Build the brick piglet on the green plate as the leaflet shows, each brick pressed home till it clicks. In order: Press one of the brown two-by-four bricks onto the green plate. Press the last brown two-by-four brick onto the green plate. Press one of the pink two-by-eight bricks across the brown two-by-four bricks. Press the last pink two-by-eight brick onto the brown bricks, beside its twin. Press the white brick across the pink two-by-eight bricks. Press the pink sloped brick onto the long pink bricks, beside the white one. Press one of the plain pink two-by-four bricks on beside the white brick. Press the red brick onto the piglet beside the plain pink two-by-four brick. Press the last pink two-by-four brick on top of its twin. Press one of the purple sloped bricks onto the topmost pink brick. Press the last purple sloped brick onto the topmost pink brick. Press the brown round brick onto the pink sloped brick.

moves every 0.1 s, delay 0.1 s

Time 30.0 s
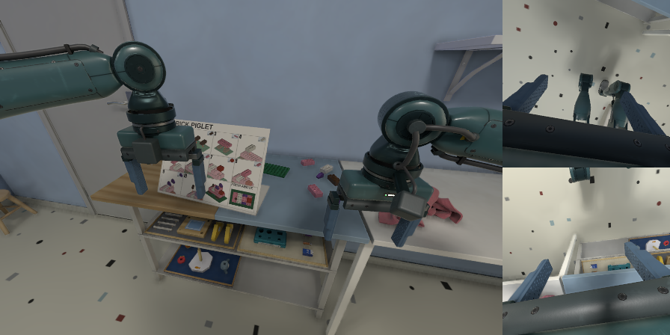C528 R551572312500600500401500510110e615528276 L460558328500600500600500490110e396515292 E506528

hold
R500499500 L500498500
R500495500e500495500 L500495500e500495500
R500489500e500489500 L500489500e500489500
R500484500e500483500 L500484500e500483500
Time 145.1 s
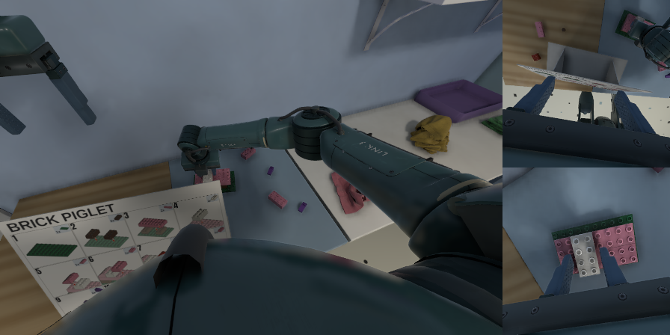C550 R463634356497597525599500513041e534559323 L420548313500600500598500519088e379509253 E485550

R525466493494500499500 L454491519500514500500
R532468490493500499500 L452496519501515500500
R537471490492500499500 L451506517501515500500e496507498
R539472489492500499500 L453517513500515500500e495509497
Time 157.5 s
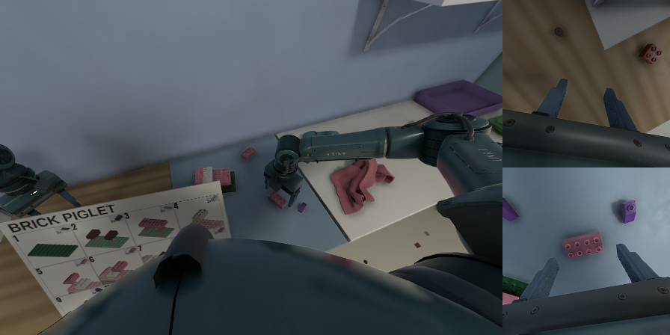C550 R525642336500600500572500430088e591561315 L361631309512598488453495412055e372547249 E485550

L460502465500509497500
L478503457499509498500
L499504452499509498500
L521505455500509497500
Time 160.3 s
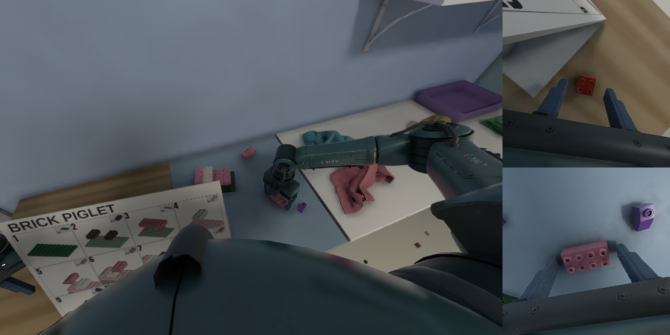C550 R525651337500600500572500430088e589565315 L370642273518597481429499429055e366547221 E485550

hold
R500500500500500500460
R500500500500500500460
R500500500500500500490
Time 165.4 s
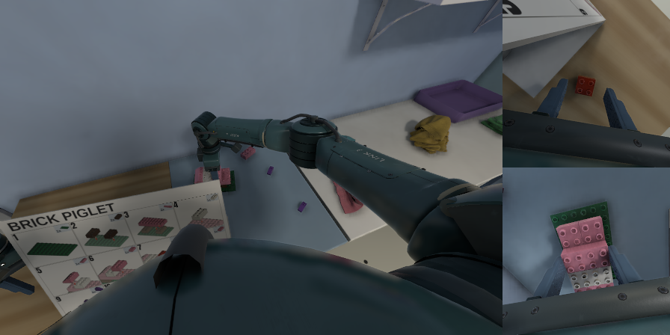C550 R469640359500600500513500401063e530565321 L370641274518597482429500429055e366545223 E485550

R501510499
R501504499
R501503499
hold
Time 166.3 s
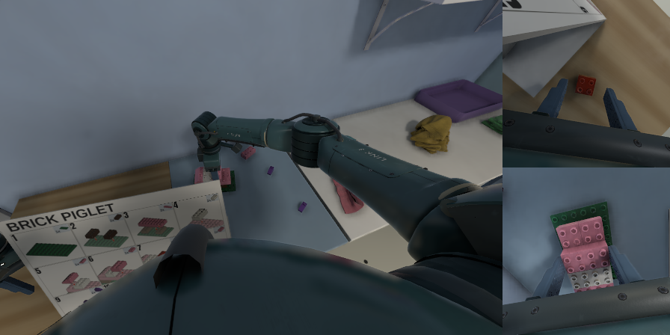C550 R470640358500600500513500401073e531565320 L370642273518597481429499429055e366545223 E485550

R500483500500498500500 L499520499
R501483502501492501500 L501517499
R503486504502486502515 L500511500501500500460
R506489507503483503500 L500506500501500500460
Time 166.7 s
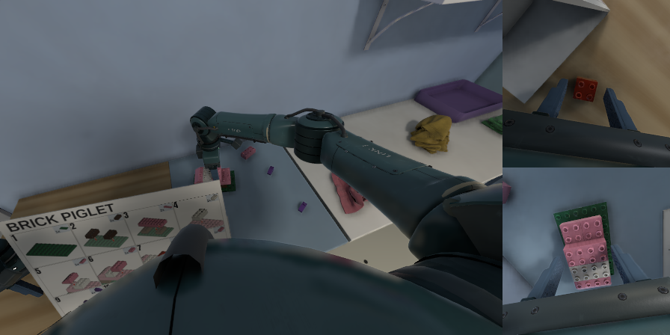C550 R470634358499600502520502402077e535562322 L370650272518597481429500429055e367548226 E485550

R508492509503482503500 L500501501500500500460
R509495510503481502500 L498492502500500500460
R509496510504481502500 L493483505
R510497511504481502500 L483478512
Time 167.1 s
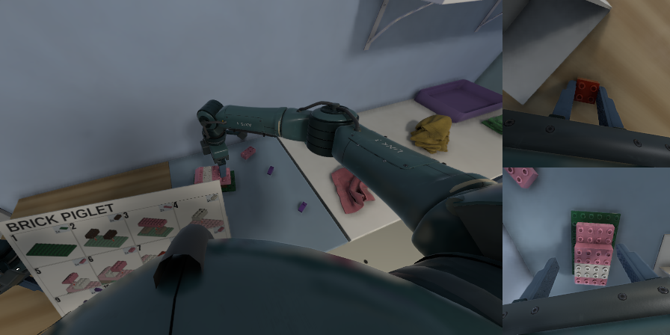C550 R473631362494600505546507412088e542561324 L369648273518597482429500429031e367547225 E485550

R511498512504481502500 L472476521
R510500511505482502500 L467477529500499500500
R510500511505482502500 L468478534500498500500
R510500511505481501500 L477479539500495500500
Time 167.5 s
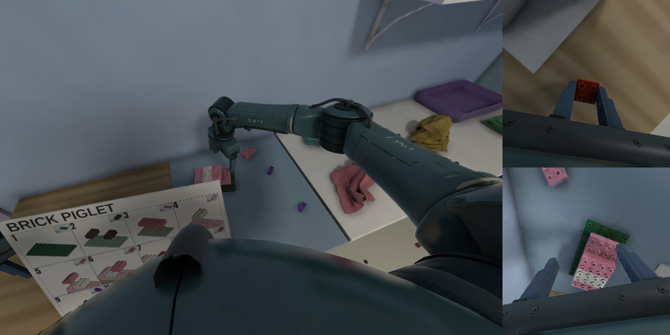C550 R478630367489599510568515428088e548560325 L357638283519597482430500428030e367547233 E485550

R510501511505481501500 L490480543500492501500
R510501511506482501500 L510485543500491501500e508498532
R511501511506482501500 L527489540500491501500e507497527
R511501511506482500500 L537492535500492501500e506496520
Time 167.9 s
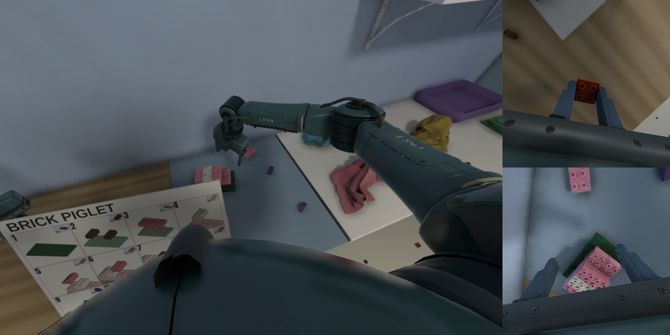C550 R482631372484598514585521452088e554560325 L357631301520597484439500421030e371547246 E485550

R511502511506482500500 L543494531501492500500
R509501511506481500500 L545495529501491500500
R510502511507482500500 L547496527500491500500
R510502511507482500500 L547497525500491500500
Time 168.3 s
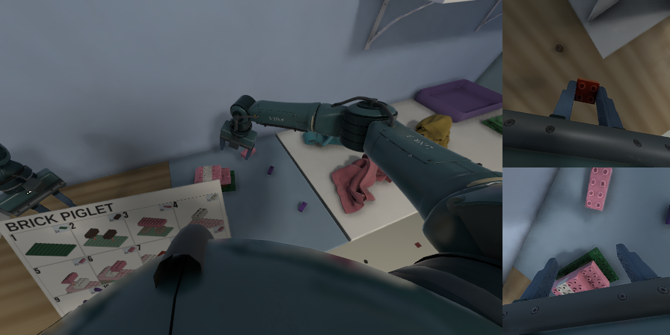C550 R486631377480596518595524479088e558560325 L375628315520597488450500414030e373546253 E485550

R511503511507482500500 L548498524500491500500e509499518
R510502511507482499500 L549498523500491500500e511498522
R510503511508482499500 L549498522500491500500e512498521
R510503511508482499500 L548499520500491500500e513500522
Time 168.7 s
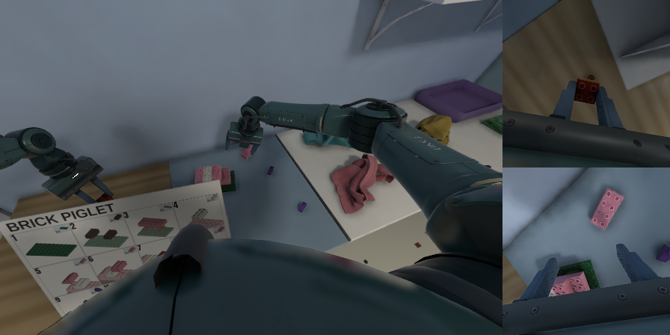C550 R491632381475594522597524508088e562561325 L396627325521597491461500408030e378546262 E485550

R510503511508483499500 L549499520500491499500e515501523
R510503511508483499500 L549498520500491499500
R510504510508483498500 L550498521500491499500
R510505510509483498500 L549499521500491500500
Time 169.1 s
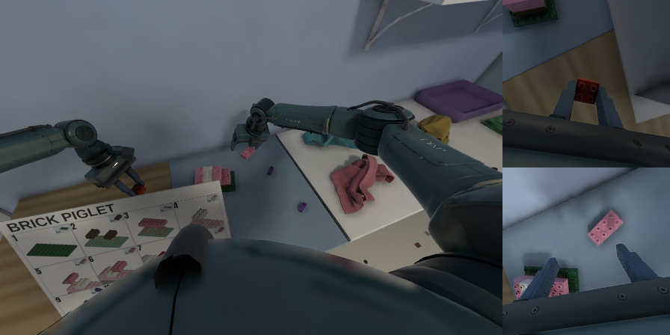C550 R495634386470592526591520535088e566562324 L417627334523597494474500403030e385547272 E485550

R510505511509483498500 L549499521500491500500e524501525
R509506510509483498500 L549499520500492499500e526500525
R508507509509483498500 L549499520500492499500e529501525
R507509508509484497500 L549499520500491500500
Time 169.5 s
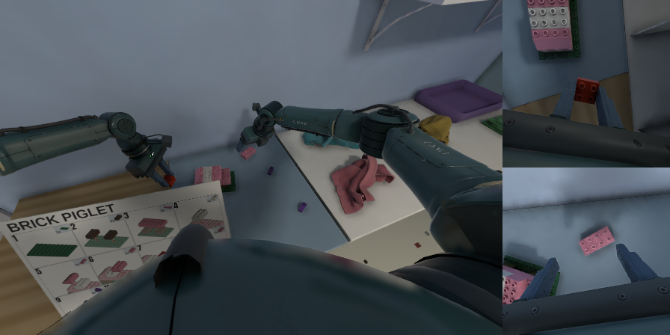C550 R499636390466589530580511559088e568564323 L438627343524597497487500401030e396547282 E485550

R505510506509485497500 L549499521500491500500
R503510503507489498500 L550500521500491499500
R501508501504493499500 L549501520500491499500e539504520
R500504500502497500500 L547504519500491499500e542505519
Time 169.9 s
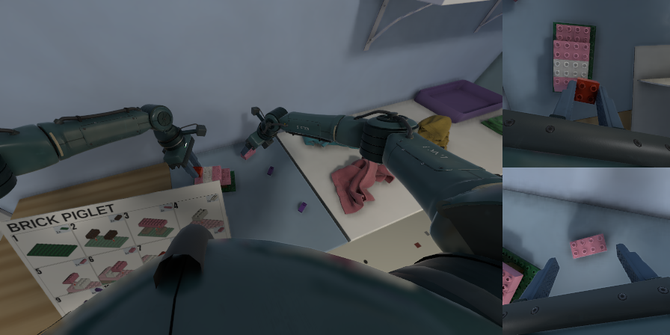C550 R501640392463587533567501574088e568566322 L460627352525597500500500400030e412550292 E485550

L542507518500492499500e541508514
R500500500 L529512512500494499500
L515514507501496499500
L505511503
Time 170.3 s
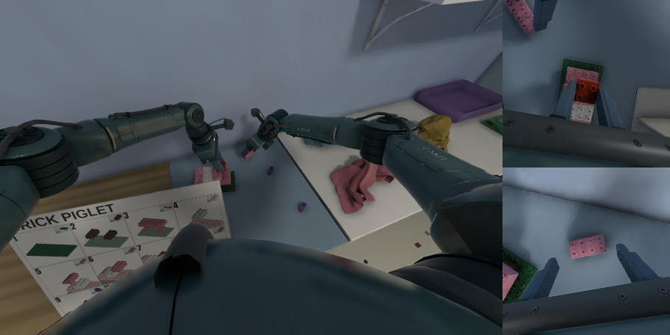C550 R501641392462586533566500575088e568566322 L475630359526597502511500401030e426554295 E485550

R500500500 L501504501500500500500
hold
hold
hold
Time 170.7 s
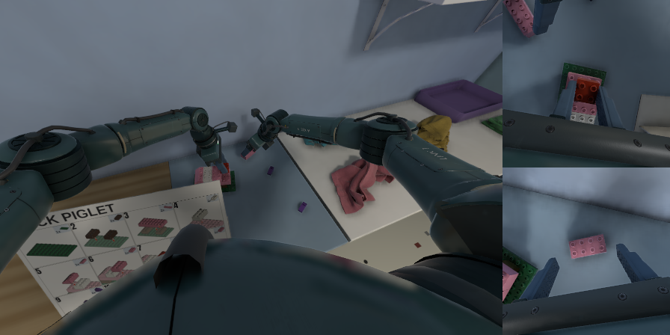C550 R501641392462587533566500575088e568566322 L476632359526597503511500401030e427554296 E485550

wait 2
L500503501
L501506501
L501509501
L500509501
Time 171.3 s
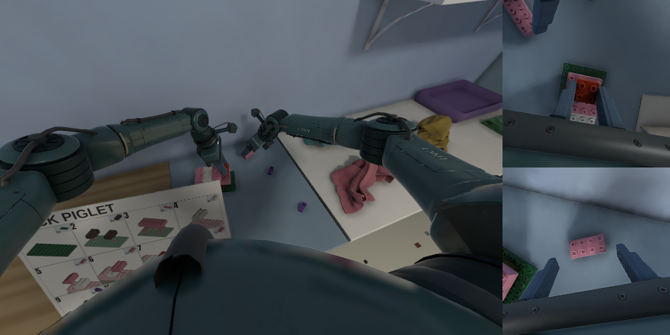C550 R501641392462587533566500575088e568566322 L476634359526597503511500401030e428556296 E485550

L499510500
L499509500
L499507500
L500505500
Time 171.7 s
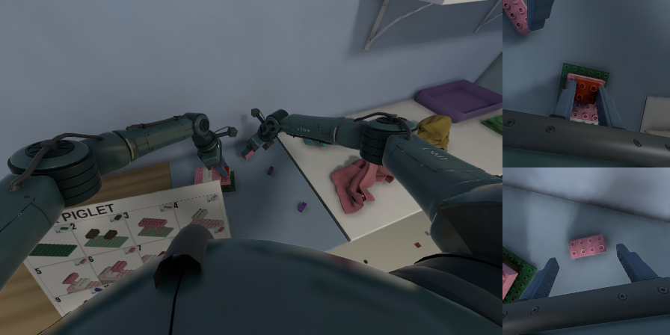C550 R501641392462587533566500575088e568566322 L476638359526597503511500401030e430558295 E485550

L500504501
L500503501
L500506500
L500510500
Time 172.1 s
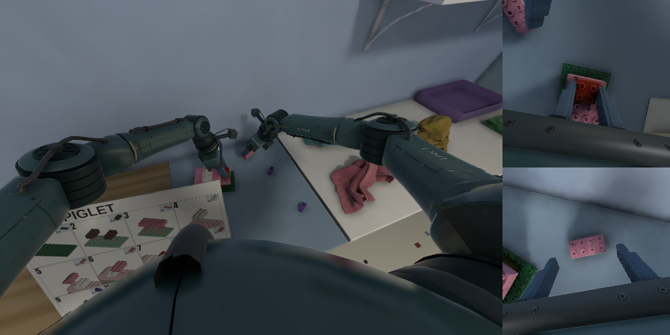C550 R501641392462587533566500575088e568566322 L476639360526597503511500401030e431559295 E485550

L500514500
L500516499
L499517499
L499515499
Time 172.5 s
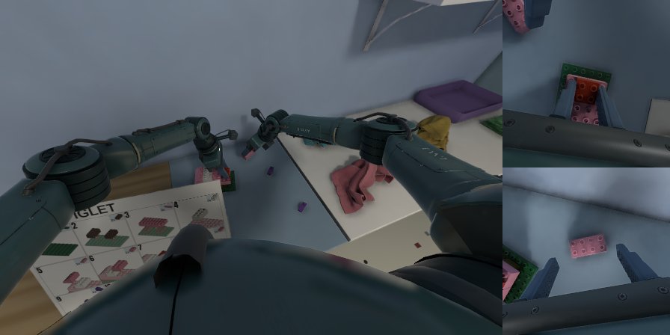C550 R501641393462586533566500575088e568567323 L476640361526596504511501401030e432561296 E485550

L499510499
L499504499
L499503499
hold
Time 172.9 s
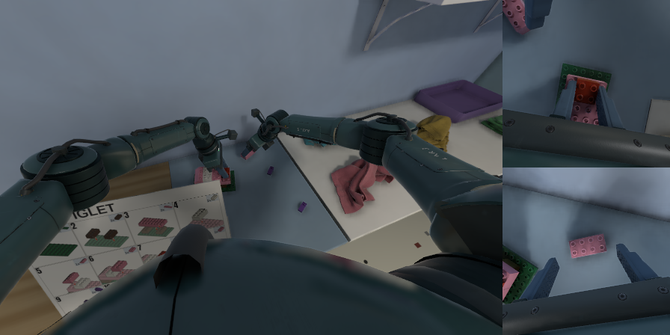C550 R501641392462587533566500575088e568566322 L476640360527596503511500401030e431560295 E485550

hold
hold
R497501503 L499503499499499501510
R495503506 L499501499
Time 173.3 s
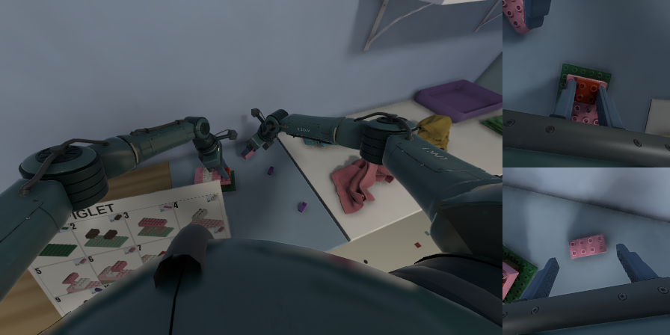C550 R501641392462587533566500575088e568567322 L476640360526596503511500401030e431560295 E485550

R492508508 L499494499
R491513508 L498483499e491486502
R494516505 L490478495497494501500e483481501
R497516503 L479479491493488502500e478481499
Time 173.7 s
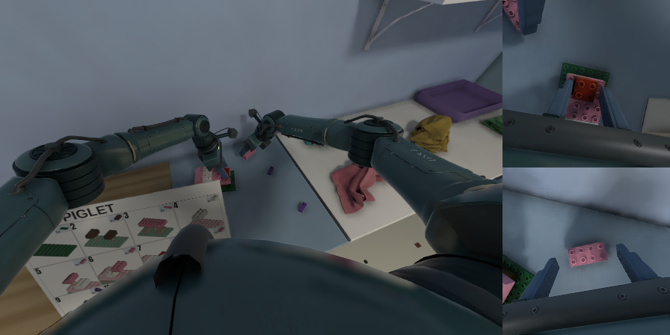C550 R498645396462587533566500575088e559570322 L475636359526597503513499401040e427556295 E485550

R499513501 L470486487491485503500
R500508500501501500460 L465492485491484503500
R500503500500501500460 L463497484491483504500
R501500500500500499460 L463499484491483504500
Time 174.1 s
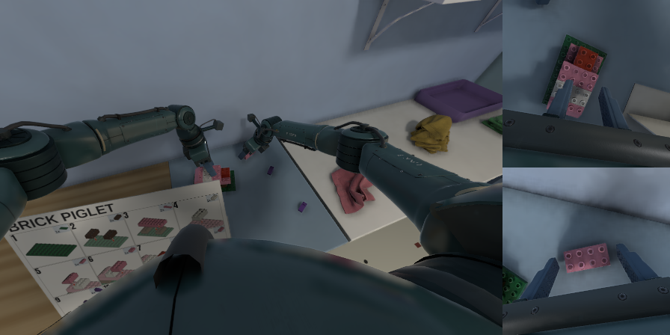C550 R497649396462586533566500575082e557572321 L462630354522598497536489407040e415550293 E485550

R500493500500498499460 L463501484492484504500e478494492
R500485499500496499460 L462502484492484504500e479493491
R496475495499491499490 L462503484492484505500
R493468490499487498490 L463503484492483505500
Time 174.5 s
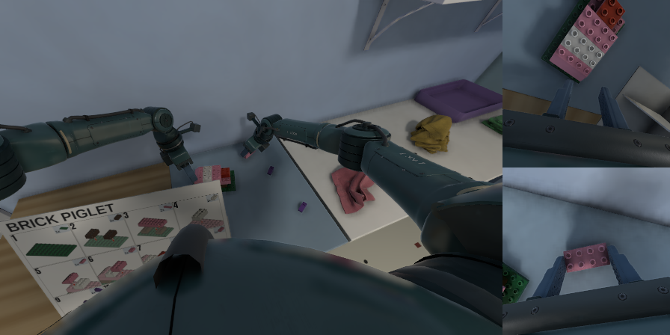C550 R497645395462587531563499578063e560568322 L446630347517598490558481421040e406548289 E485550

R487467483499484498490 L463503484493483505500
R482470476499482498500 L462502484493484506500
R478476471498481499500 L462502485493484506500e486495491
R476482468498481499500 L463503485493484506500e488494492
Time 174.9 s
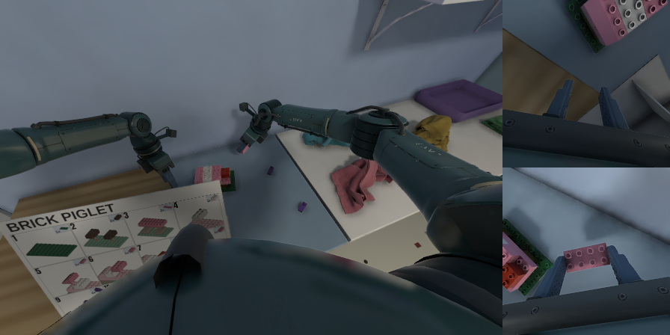C550 R491632387458589521542499591063e564562324 L429632340512598483577480440040e398547284 E485550

R474488465499482500500 L463503484493483506500
R473491464500482501500 L463504484493484507500
R473493465500482502500 L462503484494484507500
R473495466499482502500 L463504484494484507500
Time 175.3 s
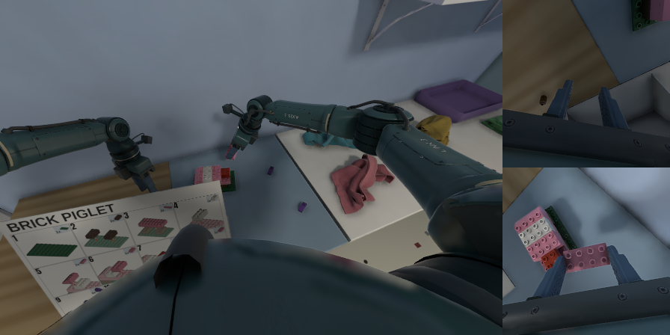C550 R480627372454589508516500599063e563562324 L413633333508597476591483463040e393546280 E485550

R475501466499482502500 L462506485494484508500
R477506470500484502500 L463508485494484508500e495500495
R485511480500489502500 L466511486495484508500
R494512492500493502500 L470513488496485508500
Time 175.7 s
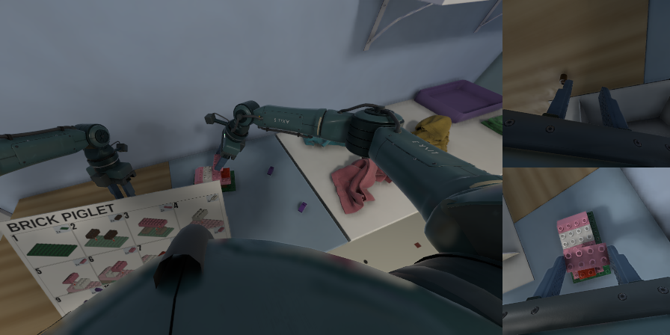C550 R470627359451587495491500600063e559565324 L397635326504595470599492488040e390547277 E485550

R499508499 L481515491496489506500
R500504500 L491515496497494504500
L498510499499497502500
hold
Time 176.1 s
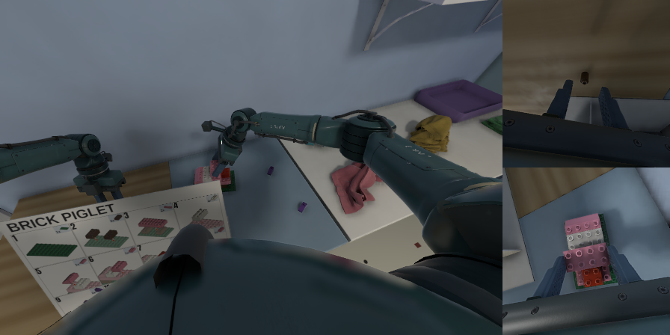C550 R469630358450586493487500599063e558566323 L390642323501594466600500502040e391551277 E485550

hold
hold
R501502501
R501503501
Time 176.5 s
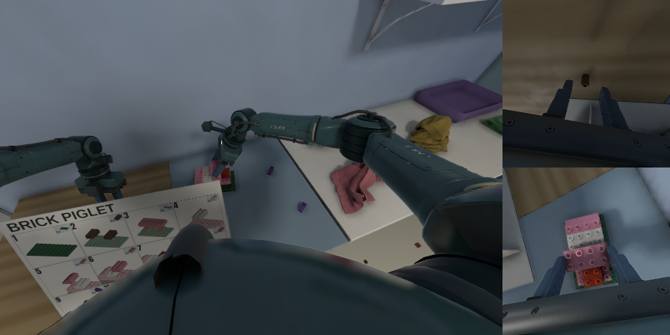C550 R469631358450587494487500599063e558566323 L390642323501594466600500503040e391551277 E485550

R500504501500501500500
R500503501
R500503500
R500504500
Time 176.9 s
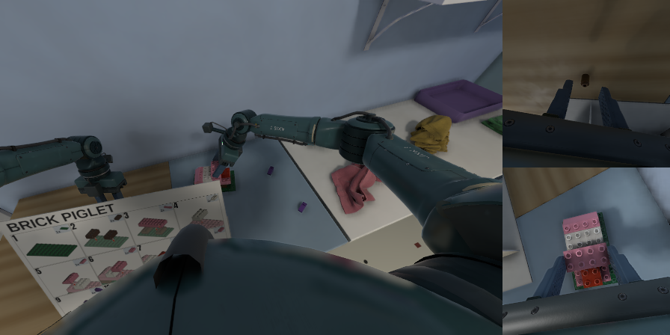C550 R469632358450586494488500599063e558567323 L390642323501594466600500503040e391551277 E485550

R500507500
R500511499
R501515499
R501519499
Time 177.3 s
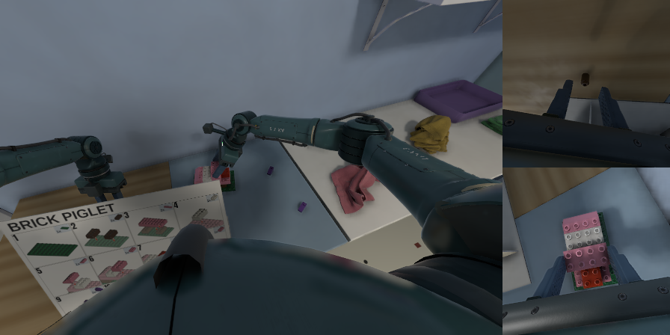C550 R469633359449586494488499599063e558568323 L390642323501594466600500503040e391551278 E485550

R501520499
R501516499
R501511499
R501505499
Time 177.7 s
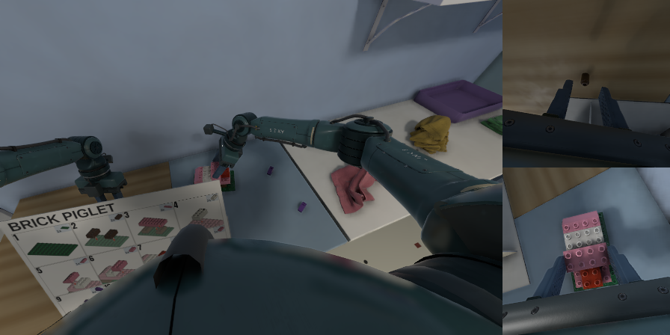C550 R469633359449586494488499599063e558568323 L390642323501594466600500503040e391551278 E485550

R501504499
hold
hold
hold
R501504499500500498510
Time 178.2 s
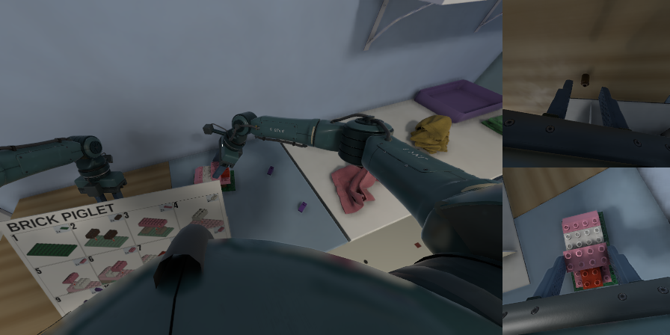C550 R469633359449586494488500599063e558568323 L390642323501594466600500503040e391551277 E485550

hold
hold
hold
R500498500
